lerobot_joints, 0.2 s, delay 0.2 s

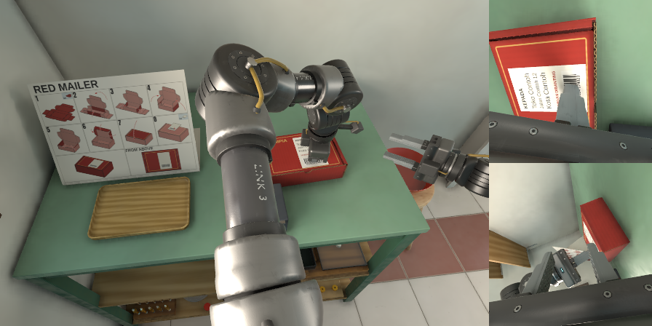R joints 59 23 -74 83 -10 7 -23, 650 58 131, 38 92 -12, -16 -6 -99, 50. L joints 105 25 -122 87 -61 6 -115, 621 248 75, 17 1 -98, -98 -7 -17, 0. Torso joints 682. Base. Camera 82 291 706, 60 18 -78, 24 -97 -4
{"right_j1.pos": 59.1, "right_j2.pos": 22.6, "right_j3.pos": -74.4, "right_j4.pos": 82.8, "right_j5.pos": -10.4, "right_j6.pos": 6.6, "right_j7.pos": -22.7, "right_grip.pos": 46, "left_j1.pos": 104.9, "left_j2.pos": 25.4, "left_j3.pos": -122.0, "left_j4.pos": 86.9, "left_j5.pos": -60.9, "left_j6.pos": 5.7, "left_j7.pos": -114.5, "left_grip.pos": 0, "t1.pos": 681.5, "forward.pos": 0.0, "left.pos": 0.0, "turn_left.pos": 0.0}

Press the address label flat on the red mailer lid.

{"right_j1.pos": 59.1, "right_j2.pos": 22.5, "right_j3.pos": -74.4, "right_j4.pos": 82.9, "right_j5.pos": -10.4, "right_j6.pos": 6.4, "right_j7.pos": -22.7, "right_grip.pos": 46, "left_j1.pos": 109.5, "left_j2.pos": 30.2, "left_j3.pos": -121.6, "left_j4.pos": 91.8, "left_j5.pos": -63.5, "left_j6.pos": 7.2, "left_j7.pos": -115.3, "left_grip.pos": 36, "t1.pos": 681.2, "forward.pos": -0.1, "left.pos": 0.0, "turn_left.pos": 0.0}
